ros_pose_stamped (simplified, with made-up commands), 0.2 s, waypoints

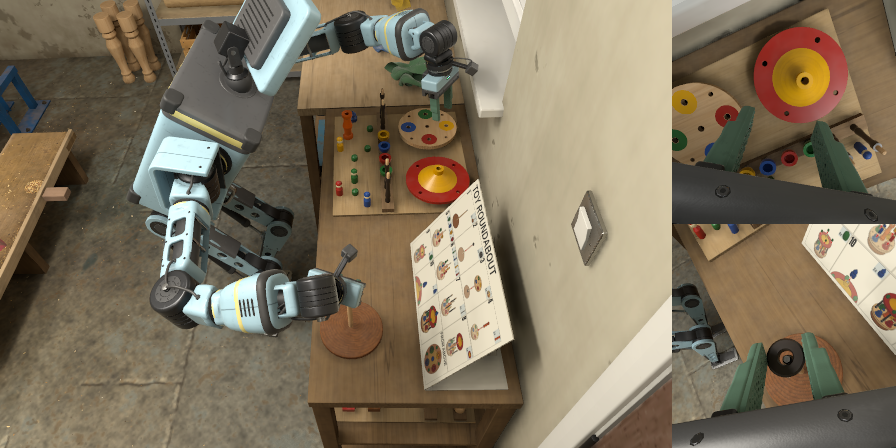R 476 -460 228, 15 64 -76, 97 -24 -1, 33. L 666 94 261, 14 -9 -99, -49 -87 1, 52. Base. Camera 598 -1049 1190, -14 61 -78, 99 14 -6
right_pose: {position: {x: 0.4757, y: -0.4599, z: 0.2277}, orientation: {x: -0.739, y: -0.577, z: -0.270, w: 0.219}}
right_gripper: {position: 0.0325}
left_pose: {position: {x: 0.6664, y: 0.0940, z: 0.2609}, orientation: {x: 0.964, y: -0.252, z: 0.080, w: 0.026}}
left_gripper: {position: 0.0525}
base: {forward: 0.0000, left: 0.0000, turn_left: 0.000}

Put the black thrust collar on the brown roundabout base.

right_pose: {position: {x: 0.4757, y: -0.4599, z: 0.2167}, orientation: {x: -0.739, y: -0.577, z: -0.270, w: 0.219}}
right_gripper: {position: 0.0000}
left_pose: {position: {x: 0.6663, y: 0.0939, z: 0.2608}, orientation: {x: 0.964, y: -0.252, z: 0.080, w: 0.025}}
